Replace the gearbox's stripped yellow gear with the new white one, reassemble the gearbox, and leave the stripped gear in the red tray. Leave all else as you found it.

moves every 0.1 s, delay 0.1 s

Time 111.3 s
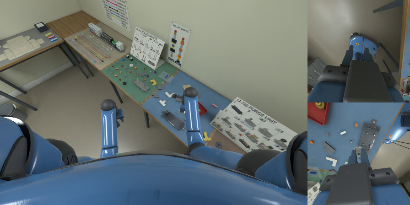C560 R555696338500600501475501403015e554653256 L438697323500600500597500525034e447654245

R507500453499488500500
R506501461500489500500
R504501472500492500500
R502500486
hold
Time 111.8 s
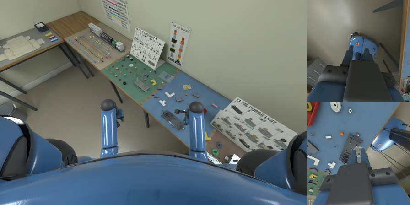C560 R558696317500600501494501400015e554654239 L438697324500600500597500525034e447654246

R500500501499500500500
hold
R500500500 B500500499
B497496491
B491488476
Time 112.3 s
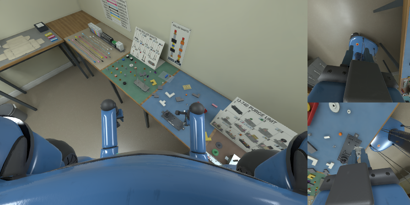C560 R558696317500600500494500400015e555654238 L438697323500600500597500525034e448654245

B485479459
B481473446
B478470439
B476469437
B477470439
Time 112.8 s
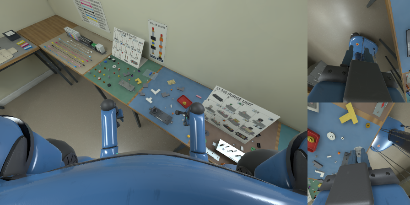C560 R558697317500600500494500400015e555654236 L438697323500600500597500525034e448654245

B481474446
B486481458
B491489474
B497495489
B499493489
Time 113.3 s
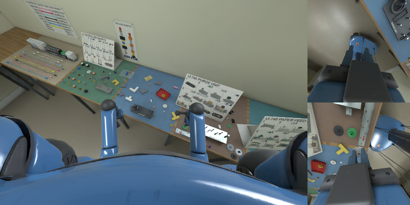C560 R557697318499600500494500400015e553654240 L438696324499600500597500525034e446654247

B497485475
B493474457
B490466444
B488461438
B487460436
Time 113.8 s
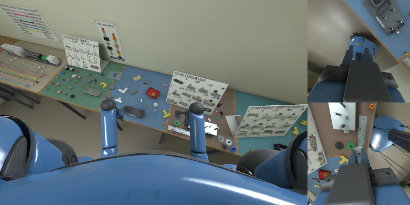C560 R559696317500600499494499400015e558654236 L439697323501600500597500525034e451654245

B488464440
B490470449
B493479463
B497489479
hold
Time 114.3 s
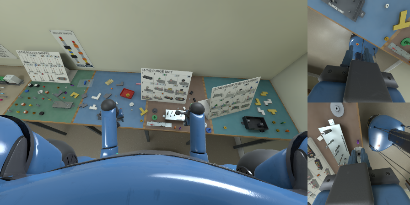C560 R557697317499600500494500400015e553654240 L438696324499600500597500525034e445654246

hold
hold
hold
hold
hold
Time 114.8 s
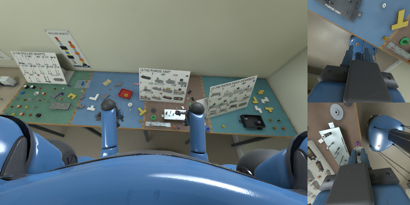C560 R559696317500600500494500400015e555654239 L439697323500600500597500525034e448654245

R493500510 B500500500
R483500523
R475500534
R471500541
R470499543
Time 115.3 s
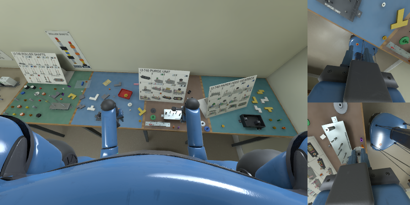C560 R550697328500600499494499400015e554654253 L438697323500600500597500525034e447654246

R471500541
R475507535
R480514528
R488518517
R495518506
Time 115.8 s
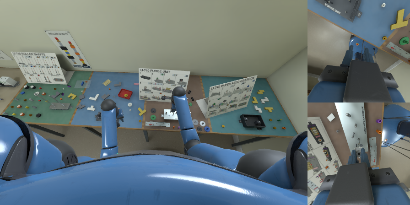C560 R536701348500600499494499400015e550650270 L438697323500600500597500525034e447654245

R499511501
hold
hold
hold
R500500500
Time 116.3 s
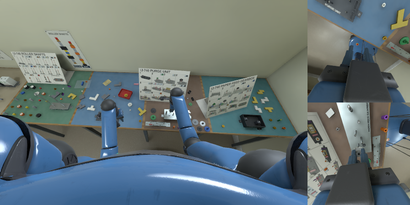C560 R536705349500600500494500400015e549650270 L438697323500600500597500525034e447654246

R500503500
R499505501
R499505501
R500504501
R500505500
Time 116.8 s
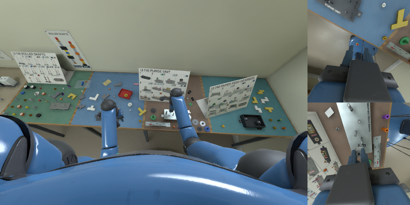C560 R536707349500600500494500400015e550650271 L438697323500600500597500525034e447654246

R500505500
R500505499
R500505500
R500506500
R500505500
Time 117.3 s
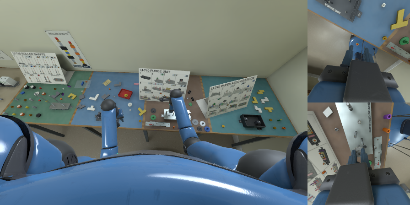C560 R536710349500600500494500400015e550650271 L438697323500600500597500525034e447654246

R500505500
R500505500
R500505500
R500505499
R500505500
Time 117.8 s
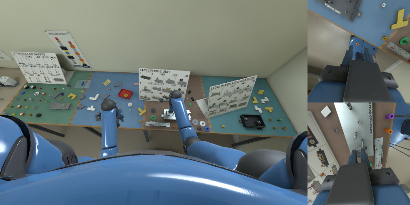C560 R536713349500600500494500400015e549650271 L438697323500600500597500525034e447654246

R500505500
R500505500
R500506499
R500505500
R500505500
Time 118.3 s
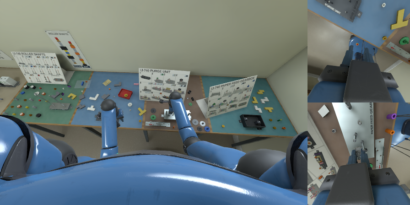C560 R536716349500600500494500400015e549650271 L438697323500600500597500525034e447654246

R500505500
R500505500
R500505500
R500505499
R500504499500500500514
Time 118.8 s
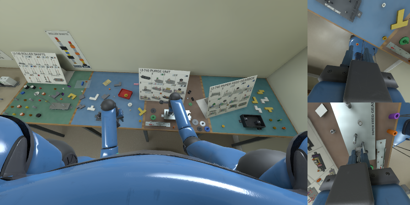C560 R536719349500600500494500400015e549650271 L438697323500600500597500525034e447654246

hold
hold
hold
R500500500
hold
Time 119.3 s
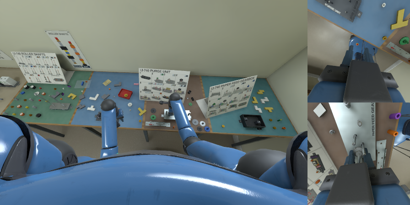C560 R536720349500600500494500400029e549650271 L438697323500600500597500525034e447654246

hold
hold
R500486500
R500473500
R500467500
R502468499500500500503
